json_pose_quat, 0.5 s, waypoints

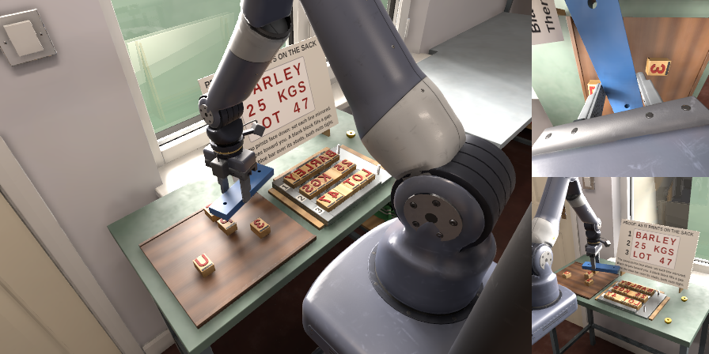R 486 64 90, 1 1 -100, -95 -30 -1, 52. Base. Camera -56 364 621, 63 -46 -63, -64 -77 -8
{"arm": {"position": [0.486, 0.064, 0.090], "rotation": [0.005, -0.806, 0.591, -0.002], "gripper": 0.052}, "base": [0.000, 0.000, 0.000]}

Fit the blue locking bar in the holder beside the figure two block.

{"arm": {"position": [0.440, -0.089, 0.085], "rotation": [0.001, -0.945, 0.328, 0.000], "gripper": 0.040}}
